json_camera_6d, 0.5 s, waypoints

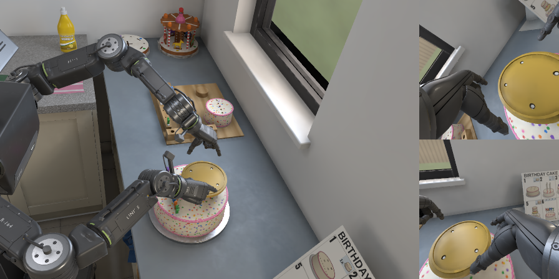R -29 140 1097, 6 11 99, 96 25 -9, 60, tips 12 -10 103, 13 87 104, 5 36 62, -8 34 55, -18 33 50. L -16 44 1204, -13 67 73, -99 -7 -11, 61, tips 13 11 103, 13 -89 104, 6 -37 63, -8 -33 56, -18 -33 50. Base. Camera 1909, 12 -74 -67
{"right": {"position": [-0.029, 0.140, 1.097], "rotation": [0.255, -0.963, 0.088, 0.965, 0.247, -0.088], "gripper": 0.060, "thumb": [0.012, -0.010, 0.103], "index": [0.013, 0.087, 0.104], "middle": [0.005, 0.036, 0.062], "ring": [-0.008, 0.034, 0.055], "little": [-0.018, 0.033, 0.050]}, "left": {"position": [-0.016, 0.044, 1.204], "rotation": [0.024, 0.735, -0.677, -0.992, -0.068, -0.109], "gripper": 0.061, "thumb": [0.013, 0.011, 0.103], "index": [0.013, -0.089, 0.104], "middle": [0.006, -0.037, 0.063], "ring": [-0.008, -0.033, 0.056], "little": [-0.018, -0.033, 0.050]}, "base": [0.000, 0.000, 0.000]}

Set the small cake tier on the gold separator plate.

{"right": {"position": [-0.030, 0.141, 1.095], "rotation": [0.255, -0.963, 0.088, 0.965, 0.248, -0.088], "gripper": 0.060, "thumb": [0.012, -0.010, 0.104], "index": [0.013, 0.089, 0.104], "middle": [0.005, 0.036, 0.062], "ring": [-0.008, 0.034, 0.055], "little": [-0.018, 0.033, 0.049]}, "left": {"position": [-0.017, 0.045, 1.202], "rotation": [0.024, 0.736, -0.677, -0.992, -0.068, -0.109], "gripper": 0.061, "thumb": [0.013, 0.011, 0.103], "index": [0.013, -0.089, 0.104], "middle": [0.006, -0.037, 0.063], "ring": [-0.008, -0.033, 0.056], "little": [-0.017, -0.033, 0.050]}, "base": [0.004, 0.009, 0.007]}
